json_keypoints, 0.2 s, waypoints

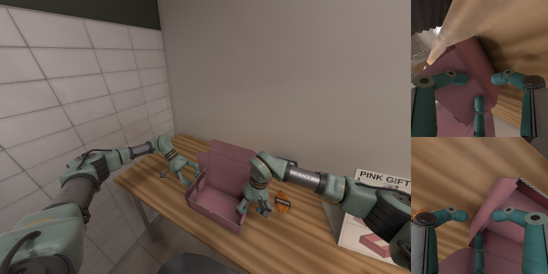R 485 -10 880, 0 1 -100, 13 99 1, 47, tips 0 -31 133, 28 16 133, -28 15 133. L 510 273 884, -8 -67 -74, 9 73 -67, 46, tips 0 31 133, 27 -16 132, -27 -15 133. Base. Camera 107 36 1427, 79 32 -52, 38 -93 0
{"right": {"points": [484.2, -11.8, 1000.0, 480.2, -43.5, 879.5, 489.1, 23.0, 880.4], "thumb": [0.0, -30.8, 132.9], "index": [27.6, 16.1, 132.8], "middle": [-27.9, 15.4, 132.8]}, "left": {"points": [519.8, 352.8, 972.9, 512.9, 296.7, 862.1, 507.0, 248.4, 906.4], "thumb": [0.0, 31.2, 132.5], "index": [26.5, -15.5, 132.4], "middle": [-26.7, -15.3, 132.5]}, "base": [0.0, 0.0, 0.000]}

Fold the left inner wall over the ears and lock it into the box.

{"right": {"points": [484.3, -10.7, 991.4, 479.1, -47.7, 871.4, 489.2, 26.6, 871.4], "thumb": [0.0, -31.0, 132.4], "index": [31.5, 19.1, 136.7], "middle": [-32.5, 19.3, 136.7]}, "left": {"points": [515.4, 314.1, 979.0, 508.6, 261.3, 866.5, 502.6, 211.6, 909.5], "thumb": [0.0, 31.1, 132.5], "index": [26.3, -15.7, 132.8], "middle": [-26.0, -16.0, 132.8]}, "base": [-0.1, 0.0, 0.000]}
